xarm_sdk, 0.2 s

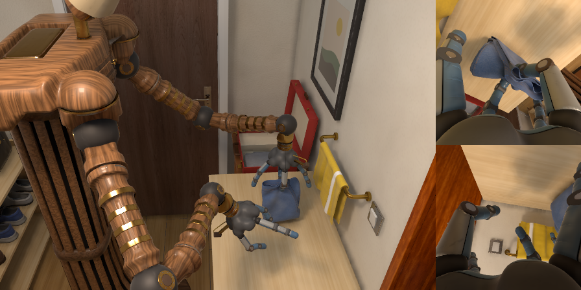R 594 -228 289, 67 -1 -74, 43 81 39, 57, tips 0 -38 179, 146 0 157, 0 38 179, -146 0 158. L 707 57 274, 0 -11 -99, -9 -99 11, 13, tips 0 29 176, 116 0 177, -1 -4 174, -116 0 177. Base. Camera 381 -1128 1341, 4 81 -58, 100 -5 -1
right.set_servo_cartesian([594.4, -228.1, 288.5, 152.4, 33.4, 135.9])
right.set_gripper_position(247)
right.move_thumb(0.0, -38.2, 179.0)
right.move_index(146.1, 0.0, 157.3)
right.move_middle(-0.1, 38.3, 178.8)
right.move_ring(-145.8, 0.0, 157.6)
left.set_servo_cartesian([706.9, 57.3, 273.9, 173.7, -0.4, -5.0])
left.set_gripper_position(57)
left.move_thumb(0.0, 28.7, 176.2)
left.move_index(116.1, 0.0, 177.0)
left.move_middle(-1.0, -4.0, 174.0)
left.move_ring(-116.1, 0.0, 176.5)
base.move(0.0, 0.0, 0.0)

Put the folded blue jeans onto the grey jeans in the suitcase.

right.set_servo_cartesian([594.6, -228.1, 288.4, 152.4, 33.4, 135.9])
right.move_thumb(0.0, -38.8, 178.9)
right.move_index(145.6, 0.0, 157.9)
right.move_middle(-0.2, 38.5, 178.8)
right.move_ring(-145.8, 0.0, 157.7)
left.set_servo_cartesian([701.1, 57.7, 296.0, 174.2, -0.3, -7.0])
left.set_gripper_position(0)
left.move_thumb(0.0, 12.5, 167.5)
left.move_index(115.7, 0.0, 177.2)
left.move_middle(0.4, 17.7, 157.3)
left.move_ring(-116.1, 0.0, 176.4)
base.move(0.0, -0.1, 0.0)
